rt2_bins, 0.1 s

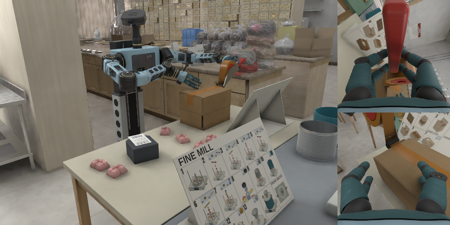R 450 152 1016, 64 62 -45, 71 -70 4, 99, tips 19 -58 131, 19 58 132, -19 67 128, -19 -58 131. L 543 431 1100, 92 -38 -13, -1 -35 94, 15, tips 18 16 131, 19 -15 130, -19 -15 130, -19 16 131. Base. Camera 1529 -1102 1396, -69 64 -33, 69 73 -3

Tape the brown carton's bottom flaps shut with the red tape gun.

0 128 128 128 128 128 128 28 128 128 128 128 128 128 128 125 128 128 128 128 127 132 123 128 128 128 255 128 128 128 128 128 128 128 128 128 128 128 128 128 128 128
